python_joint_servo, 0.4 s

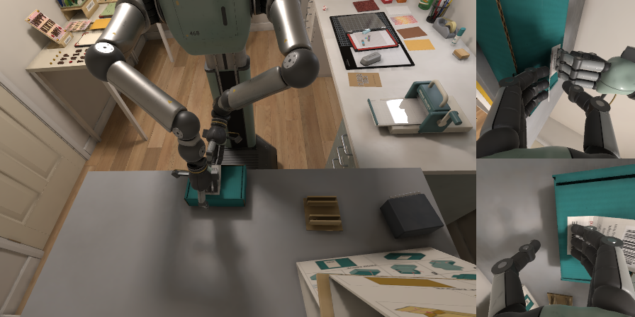R joints 94 4 -116 70 -63 3 -21, 625 -15 909, 17 0 -99, -99 1 -17, 50, tips 0 -35 145, 23 33 147, 0 33 147, -23 33 147. L joints 85 12 -131 119 -16 -87 -32, 508 -15 928, 88 -19 -44, 45 1 89, 21, tips 0 20 145, 23 -19 146, 0 -18 146, -23 -19 146. Torso joints 789. Base. Camera 981 195 1666, -56 -12 -82, -5 99 -11
right.servo_j([1.643, 0.072, -2.020, 1.229, -1.107, 0.053, -0.370])
right.gripper.move(0.050)
right.move_thumb(0.000, -0.035, 0.145)
right.move_index(0.023, 0.033, 0.147)
right.move_middle(0.000, 0.033, 0.147)
right.move_ring(-0.023, 0.033, 0.147)
left.servo_j([1.484, 0.215, -2.293, 2.070, -0.276, -1.516, -0.564])
left.gripper.move(0.021)
left.move_thumb(0.000, 0.020, 0.145)
left.move_index(0.023, -0.019, 0.146)
left.move_middle(0.000, -0.018, 0.146)
left.move_ring(-0.023, -0.019, 0.146)
torso.move(0.789)
base.move(0.000, 0.000, 0.000)

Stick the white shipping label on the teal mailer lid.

right.servo_j([1.630, 0.074, -2.029, 1.237, -1.090, 0.026, -0.363])
right.gripper.move(0.054)
right.move_index(0.023, 0.037, 0.148)
right.move_middle(0.000, 0.036, 0.147)
right.move_ring(-0.023, 0.035, 0.147)
left.servo_j([1.477, 0.218, -2.285, 2.076, -0.279, -1.524, -0.570])
left.gripper.move(0.020)
left.move_thumb(0.000, 0.020, 0.144)
left.move_index(0.023, -0.019, 0.147)
left.move_middle(0.000, -0.017, 0.146)
